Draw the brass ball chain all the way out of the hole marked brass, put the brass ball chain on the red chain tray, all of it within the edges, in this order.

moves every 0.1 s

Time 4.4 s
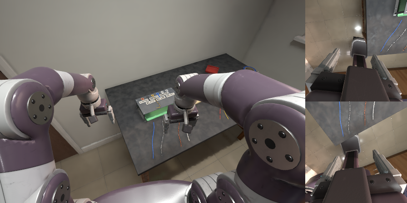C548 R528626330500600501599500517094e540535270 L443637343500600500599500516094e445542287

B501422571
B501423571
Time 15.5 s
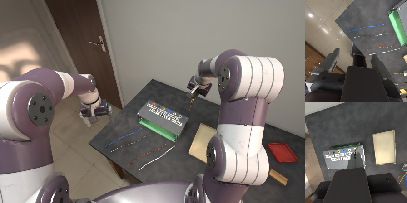C548 R559633383504595531585513450003e548545306 L443638342500600500599500516094e448543285

R553500478498501496500
R553501478498501496500
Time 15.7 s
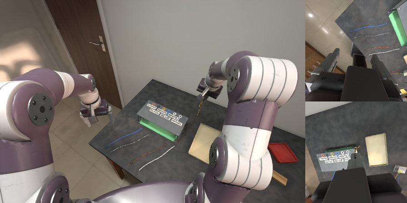C548 R570633379507595530585510449003e551544304 L443638343500600500599500516094e448543285

R553500478498501495500
R553500478498501495500
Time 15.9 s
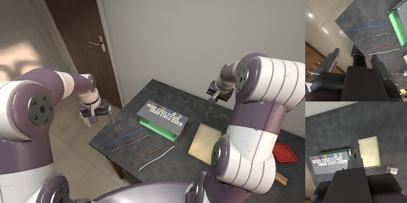C548 R581633374510595529585507449003e555543302 L443638343500600500599500516094e448543285

R552500478498501495500
R553500478498501495500
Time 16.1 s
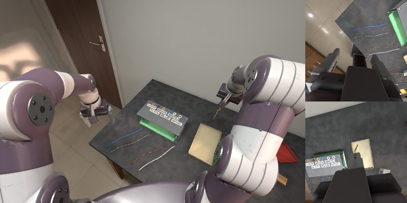C548 R592634370513595528585504448003e558543300 L443638343500600500599500516094e448543285

R553500479498501495500
R553500479499501495500
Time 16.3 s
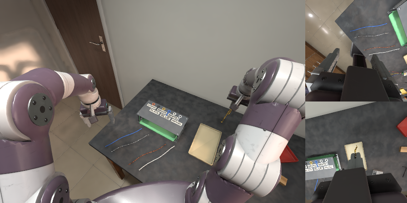C548 R604634366516595527585501448003e562544300 L443638343500600500599500516094e448543285

R553500478499501495500
R553499478498501495500
